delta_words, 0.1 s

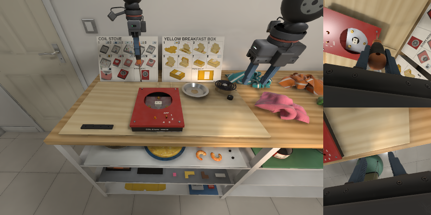R 306 212 377, 0 99 14, 100 0 -2, 50. L -112 193 621, -2 100 0, -10 0 99, 32. Base. Camera 476, 0 66 75, 100 0 0

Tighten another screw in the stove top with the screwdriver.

R left 1 away 1 tipaway 0 L away 1 tipaway 0 close 10 B500500500
